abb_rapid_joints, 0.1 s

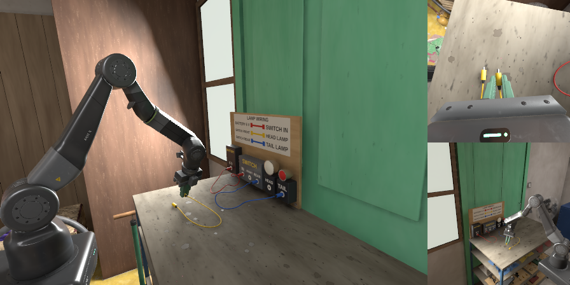R joints -21 45 83 30 57 -111, 510 209 53, -17 38 -91, 91 41 0, 13. Torso joints 484. Base. Camera 354 -707 450, 31 93 -20, 94 -33 -7
MoveAbsJ [-21.2,45.3,83.0,29.8,56.9,-110.9], vmax, fine, tool0;
g_MoveTo 12.7;
Set_torso [484.1];
Set_base [0.0,0.0,0.0];

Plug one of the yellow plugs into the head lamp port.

MoveAbsJ [-19.3,42.5,83.2,29.9,56.7,-104.3], vmax, fine, tool0;
g_MoveTo 0.0;
Set_base [-0.1,0.0,0.0];
